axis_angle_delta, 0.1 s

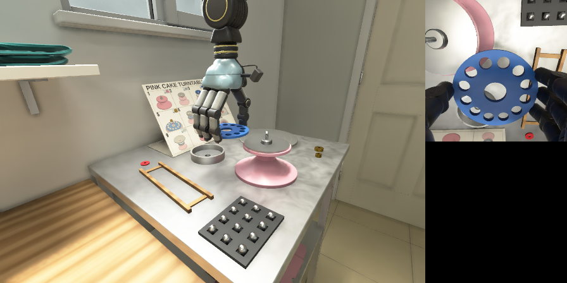R 696 106 159, 1 1 -100, -6 100 0, 119, tips 0 -73 176, 30 61 178, 0 69 178, -30 63 178. Base. Camera 311 463 315, 73 -58 -35, -63 -77 -4

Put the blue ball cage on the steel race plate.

position: -2.8 -4.0 1.3; rotation: -0.52 0.51 0.69 1.0; gripper: 10.4; thumb: 0.0 1.9 0.1; index: 0.0 -1.1 0.0; middle: 0.0 -0.9 0.1; ring: 0.0 -1.2 0.0
